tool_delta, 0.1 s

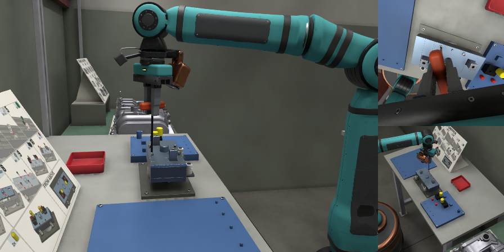R -93 147 783, 0 100 0, -67 0 74, 17. Camera 1241, 1 23 97, 100 -3 0

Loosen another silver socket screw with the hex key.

R500500503500500512483
